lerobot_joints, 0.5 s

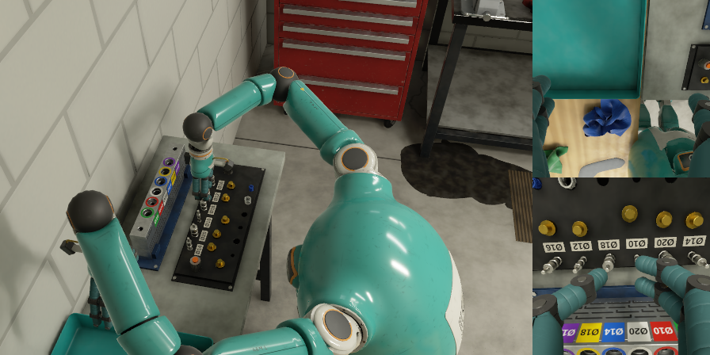R joints 103 71 -64 111 101 -97 -28, 458 -199 115, 0 -2 -100, -5 100 -2, 26, tips 0 -22 145, 12 21 146, -12 21 146. L joints 138 74 -78 84 -62 115 -44, 469 257 335, 0 0 -100, 0 -100 0, 126, tips 0 75 145, 12 -74 147, -12 -74 147. Torso joints 427. Base. Camera 42 757 1305, 17 -65 -74, -97 -24 -1
{"right_j1.pos": 103.4, "right_j2.pos": 70.7, "right_j3.pos": -64.0, "right_j4.pos": 110.8, "right_j5.pos": 101.1, "right_j6.pos": -97.2, "right_j7.pos": -28.2, "right_grip.pos": 20, "right_thumb_x.pos": 0.0, "right_thumb_y.pos": -22.0, "right_thumb_z.pos": 145.5, "right_index_x.pos": 11.5, "right_index_y.pos": 21.3, "right_index_z.pos": 146.4, "right_middle_x.pos": -11.5, "right_middle_y.pos": 20.6, "right_middle_z.pos": 146.3, "left_j1.pos": 137.6, "left_j2.pos": 74.2, "left_j3.pos": -78.4, "left_j4.pos": 84.2, "left_j5.pos": -62.1, "left_j6.pos": 114.7, "left_j7.pos": -43.6, "left_grip.pos": 100, "left_thumb_x.pos": 0.0, "left_thumb_y.pos": 75.1, "left_thumb_z.pos": 145.4, "left_index_x.pos": 11.5, "left_index_y.pos": -74.1, "left_index_z.pos": 146.5, "left_middle_x.pos": -11.5, "left_middle_y.pos": -74.1, "left_middle_z.pos": 146.5, "t1.pos": 427.1, "forward.pos": 0.0, "left.pos": 0.0, "turn_left.pos": 0.0}

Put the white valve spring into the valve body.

{"right_j1.pos": 90.4, "right_j2.pos": 91.6, "right_j3.pos": -61.5, "right_j4.pos": 132.1, "right_j5.pos": 100.6, "right_j6.pos": -86.0, "right_j7.pos": -30.0, "right_grip.pos": 21, "right_thumb_x.pos": 0.0, "right_thumb_y.pos": -21.9, "right_thumb_z.pos": 145.4, "right_index_x.pos": 11.5, "right_index_y.pos": 21.2, "right_index_z.pos": 146.5, "right_middle_x.pos": -11.5, "right_middle_y.pos": 20.8, "right_middle_z.pos": 146.3, "left_j1.pos": 137.6, "left_j2.pos": 74.2, "left_j3.pos": -78.4, "left_j4.pos": 84.2, "left_j5.pos": -62.2, "left_j6.pos": 114.7, "left_j7.pos": -43.6, "left_grip.pos": 100, "left_thumb_x.pos": 0.0, "left_thumb_y.pos": 75.1, "left_thumb_z.pos": 145.4, "left_index_x.pos": 11.5, "left_index_y.pos": -74.1, "left_index_z.pos": 146.5, "left_middle_x.pos": -11.5, "left_middle_y.pos": -74.1, "left_middle_z.pos": 146.5, "t1.pos": 427.1, "forward.pos": 0.0, "left.pos": -0.1, "turn_left.pos": 0.0}
